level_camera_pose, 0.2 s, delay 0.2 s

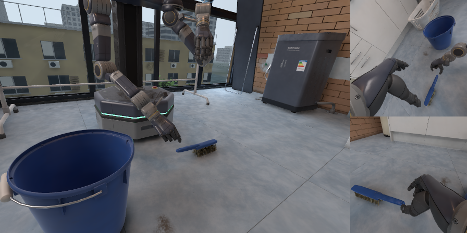R 26 383 700, 46 84 30, 55 0 -83, 29, tips 15 16 125, 15 77 125, 6 43 74, -10 40 66, -21 39 59. L 106 22 814, 0 100 0, 0 0 100, 96, tips 15 12 123, 21 -106 124, 4 -106 125, -13 -107 122, -28 -104 102. Camera 529, 2 37 93, 100 -6 0
R506596425546584530555500417029t500500500i500500500m500500500r500500500l500500500 L526506454500600500500500600096t500500500i500500500m500500500r500500500l500500500

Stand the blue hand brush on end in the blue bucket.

R511611428546584530555500417028i500499500m500500499 L526506453
